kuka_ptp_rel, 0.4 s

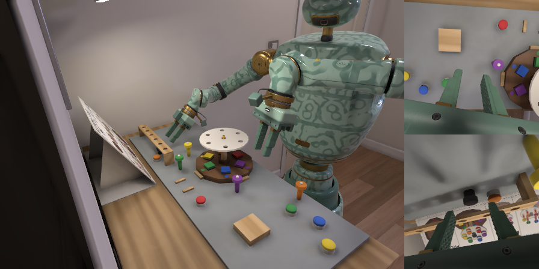R joints 9 57 -5 124 51 -88 -104, 502 -421 78, 67 -22 -71, 31 95 1, 53. L joints 112 25 -93 99 118 -97 -98, 529 58 218, 26 -11 -96, -38 -93 0, 31. Torso joints 286. Base. Camera 1019 376 550, -59 -67 -45, -73 68 -5

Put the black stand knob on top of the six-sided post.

R: PTP_REL {A1 -0.72, A2 0.02, A3 -0.62, A4 -1.12, A5 -1.99, A6 2.62, A7 -1.88}
L: PTP_REL {A1 0.08, A2 -0.02, A3 -0.02, A4 0.11, A5 0.05, A6 -0.02, A7 0.13}
